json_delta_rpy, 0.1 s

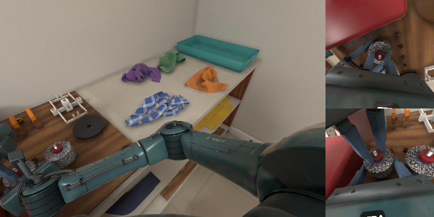R 453 213 895, 71 49 -51, 57 -82 0, 73. L 463 220 935, 0 0 -100, 97 -26 0, 28. Base. Camera 104 -38 1329, 67 -34 -66, -46 -89 0

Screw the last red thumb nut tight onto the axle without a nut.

{"right": {"grip": 0.58}, "left": {"position": {"x": 0.0, "y": 0.1, "z": 0.0}, "rotation": {"roll": -0.2, "pitch": -0.3, "yaw": -13.0}, "grip": 0.00}}
